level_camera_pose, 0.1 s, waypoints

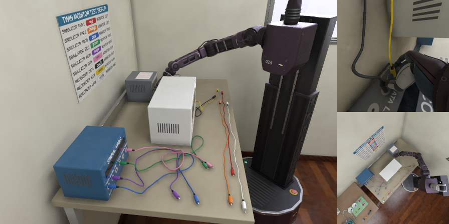R -98 620 1338, -62 74 25, -15 20 -97, 8, tips 16 25 89, 15 54 93, 5 38 53, -9 37 47, -18 35 42. Base. Camera 666, -2 49 87, 100 4 0
R475655585438574525485520403008t500500500i500500500m500500500r500500500l500500500 B500500500

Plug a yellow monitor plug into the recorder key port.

R476654584429567523486519403008i499501499r500499499l499501500
